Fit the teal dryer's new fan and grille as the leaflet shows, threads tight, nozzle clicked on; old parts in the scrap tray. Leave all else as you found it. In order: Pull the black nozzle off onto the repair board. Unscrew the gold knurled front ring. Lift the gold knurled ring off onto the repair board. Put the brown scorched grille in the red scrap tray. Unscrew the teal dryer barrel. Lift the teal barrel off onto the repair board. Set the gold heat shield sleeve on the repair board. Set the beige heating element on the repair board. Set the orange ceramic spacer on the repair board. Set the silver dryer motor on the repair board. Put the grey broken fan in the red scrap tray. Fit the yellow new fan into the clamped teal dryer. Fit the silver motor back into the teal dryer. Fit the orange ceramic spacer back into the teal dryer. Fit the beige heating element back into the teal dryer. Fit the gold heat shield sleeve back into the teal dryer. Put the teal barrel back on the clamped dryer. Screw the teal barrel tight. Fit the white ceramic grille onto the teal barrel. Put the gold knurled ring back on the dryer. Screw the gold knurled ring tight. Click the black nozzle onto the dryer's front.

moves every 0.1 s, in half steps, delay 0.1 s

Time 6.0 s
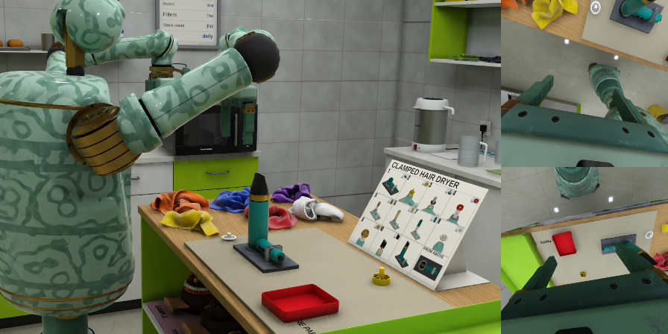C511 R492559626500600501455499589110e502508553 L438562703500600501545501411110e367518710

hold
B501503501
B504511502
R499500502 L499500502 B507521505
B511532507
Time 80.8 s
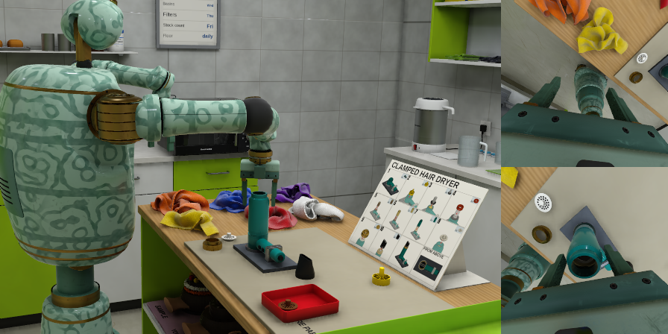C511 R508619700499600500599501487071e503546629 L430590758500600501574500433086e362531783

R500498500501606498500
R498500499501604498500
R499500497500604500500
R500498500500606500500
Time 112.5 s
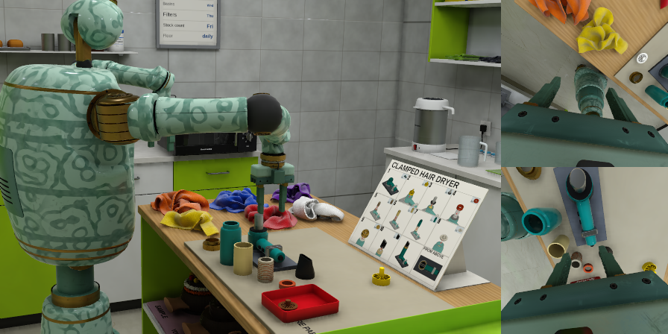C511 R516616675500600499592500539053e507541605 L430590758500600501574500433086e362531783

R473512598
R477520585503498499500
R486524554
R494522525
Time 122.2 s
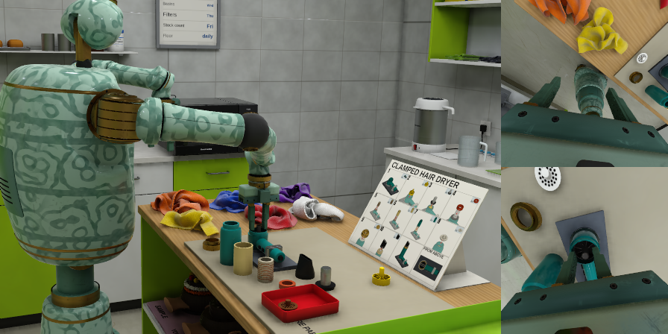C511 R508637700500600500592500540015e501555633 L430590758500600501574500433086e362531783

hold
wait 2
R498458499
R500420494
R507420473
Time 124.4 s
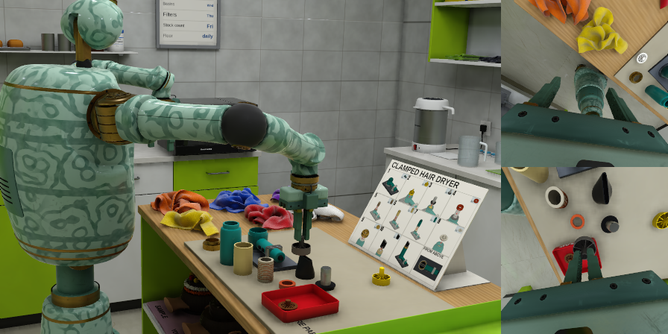C511 R535621623500600501592500540011e496543565 L430590758500600500574500433086e362531783

R523546432
R514538458
R506526483
R502514494
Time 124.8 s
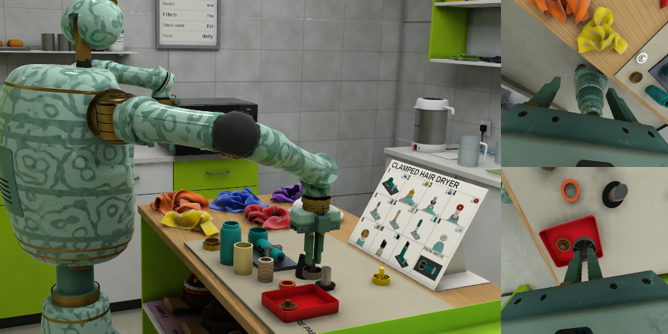C511 R540630608500600500592500540011e493546560 L430590757500600501574500433086e362531783

R501506498
hold
hold
hold
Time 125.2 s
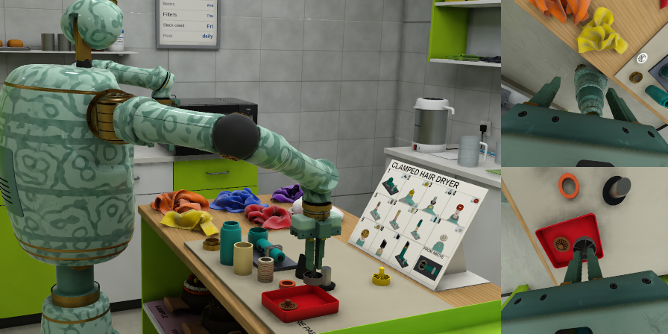C511 R541632607500600500592500540011e493547560 L430590758500600501574500433086e362531783

R499532497
R499562496
R499564496
R499550497
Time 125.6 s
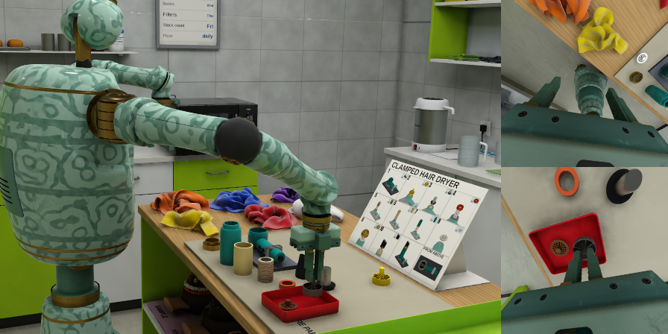C511 R541641607500600500592500540011e494549562 L430590758500600501574500433086e362531783

R499532497e508508513
R500516500500500500500
R500506500
hold
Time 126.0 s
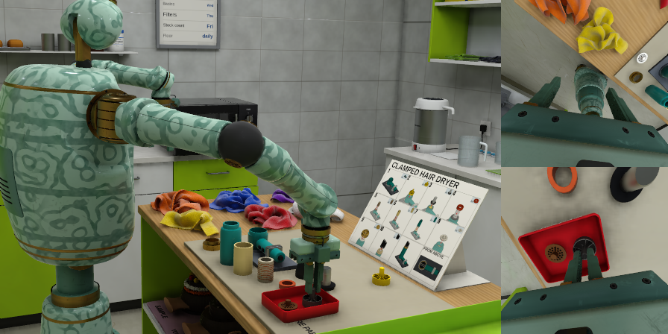C511 R541646607500600500592500540011e496552565 L430590758500600501574500433086e362531783

hold
R499502497500500500514
hold
hold
R498496499
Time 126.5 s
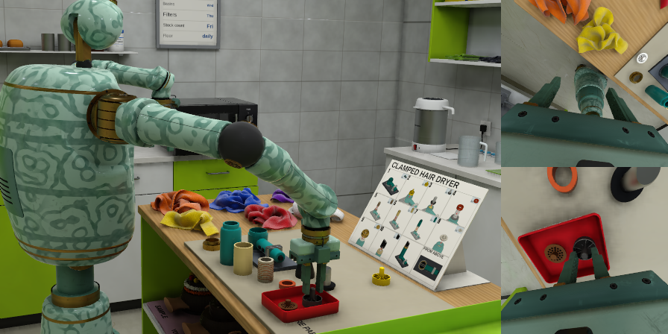C511 R541647606500600500592500540025e496552565 L430590758500600501574500433086e362531783

hold
R500498500
hold
hold
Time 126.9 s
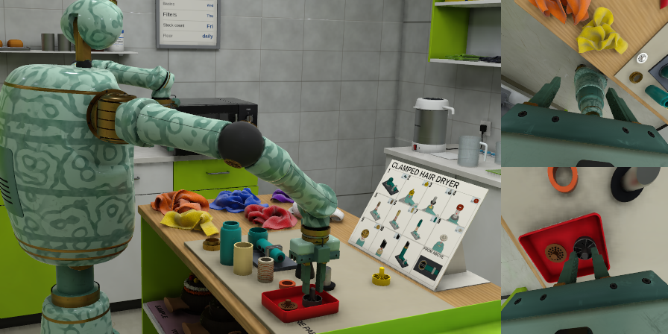C511 R541646606500600500592500540025e496552565 L430590758500600501574500433086e362531783

hold
R498474499
R498444499
R499420502
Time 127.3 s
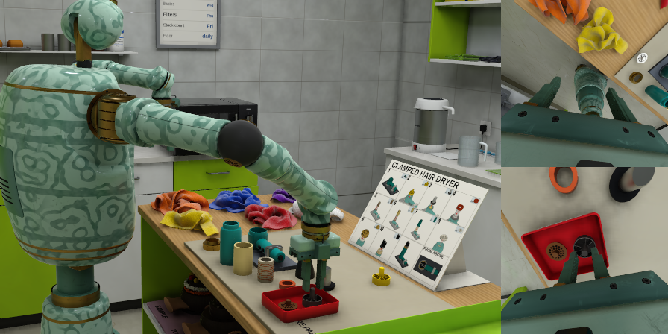C511 R541643606500600500592500540025e495551564 L430590758500600501574500433086e362531783

R499404502
R499396502
R499396502
R500396500
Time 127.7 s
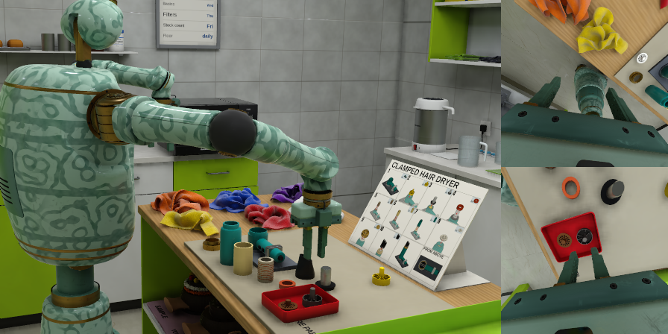C511 R541622606501600500592499540025e491545558 L430590758500600501574500433086e362531783

R500398500
R499406502499500502500
R499420502
R500440500
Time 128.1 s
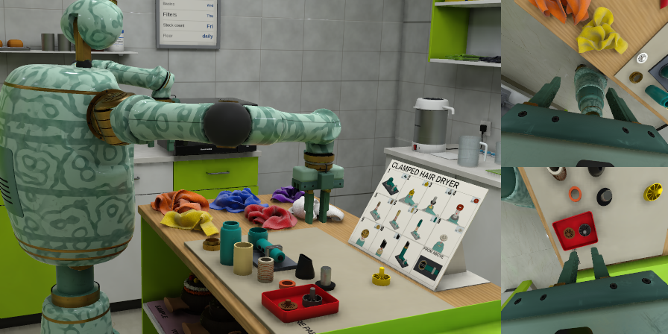C511 R541601606500600500592500540025e489540555 L430590758500600501574500433086e362531783

R500462500e497484501
R500482500e499486502
hold
hold
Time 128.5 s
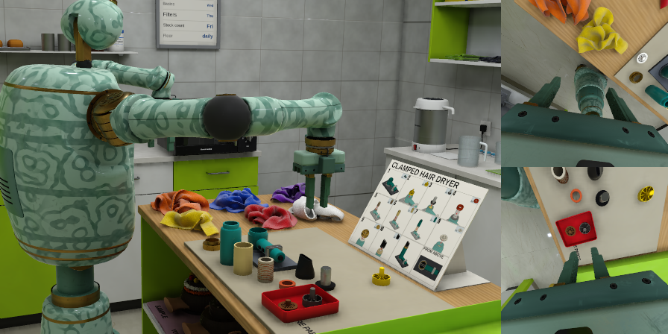C511 R541594606500600500592500540025e489537555 L430590758500600501574500433086e362531783

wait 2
B500500501
B500496511
B499490528
R501500498 B498485544
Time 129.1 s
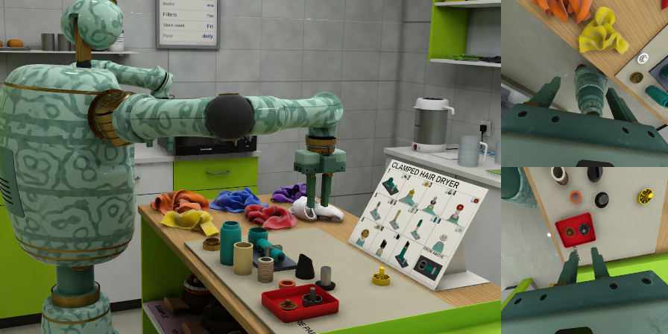C511 R542594609500600500591500542025e490537556 L428590758500600500575500434086e361531782

B498483551
B499484547
B499488535
B499494516
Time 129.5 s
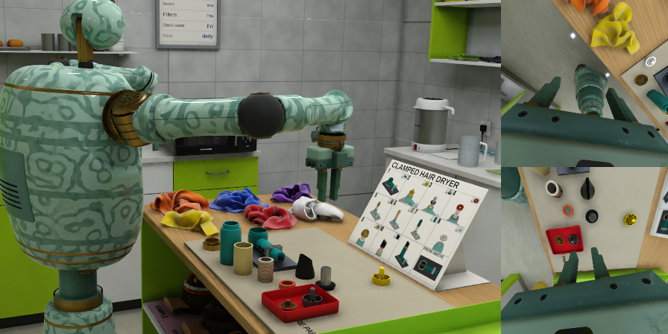C511 R550594625500600500584500554025e505537565 L416590756500600501584500446086e346531772

hold
hold
hold
hold
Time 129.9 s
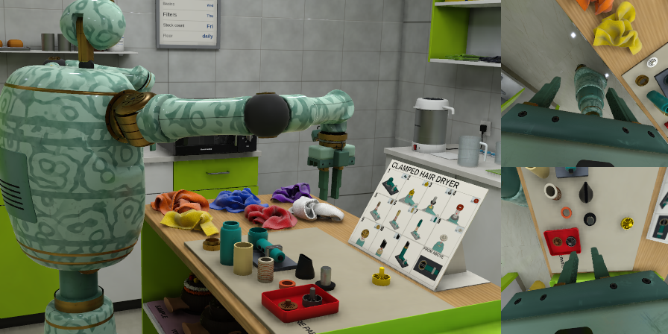C511 R550594627500600500583500555025e508537567 L414590756500600501585500447086e343531769

hold
hold
hold
R500506500e500512500 L500506500e499508502
R500518500e503528499 L500518500e501522503
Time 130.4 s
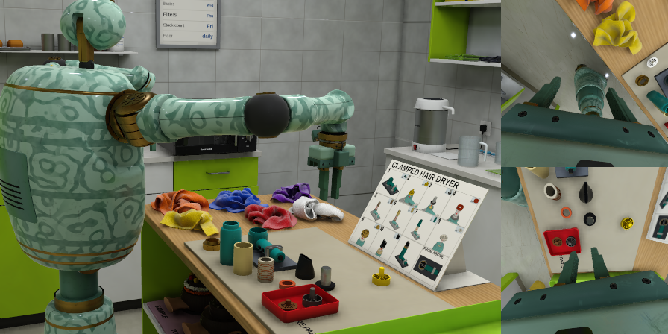C511 R550594627500600500583500555025e508537567 L415590756500600501585500447086e343531769

R500532500e503544499 L500530500e501536504
R500540500e504556499 L500540500e502548507
R500548500e504560499 L500550500e502552507
R500554500e504558499 L500554500e502554507
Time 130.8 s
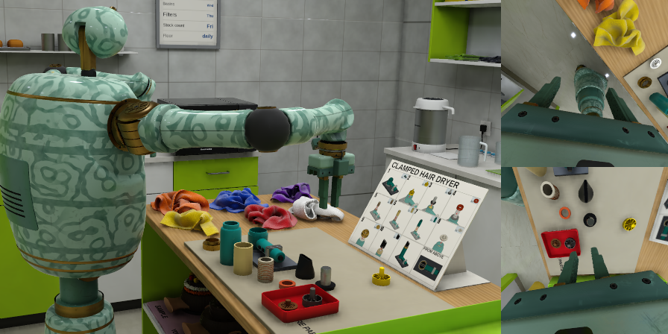C511 R550601627500600500583500555025e509546567 L415597756500600501585500447086e344538770

R500552500e504558499 L498552499e502554507
R500546500e504556499 L500548500e504552508
R498542499e504554499 L500542500e504550508
R498546499e504554499 L498546499499500502500e504552508
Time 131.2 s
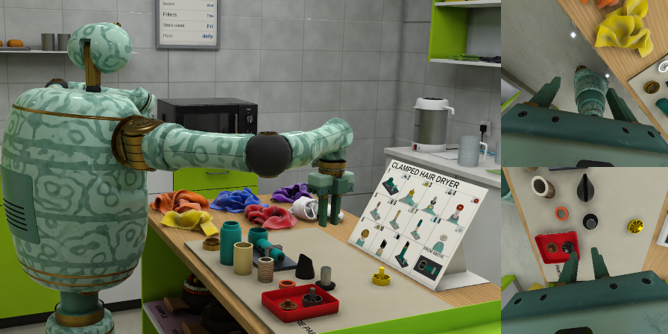C511 R550612627500600500583500555025e510558566 L415608756500600501585500447086e344550772

R501544498e504554501 L498544499e504552508
R500542500499500502500e504552501 L500542500e502550507
R500540500e504548501 L500540500e502546507
R498538499e503544499 L500538500e500542506
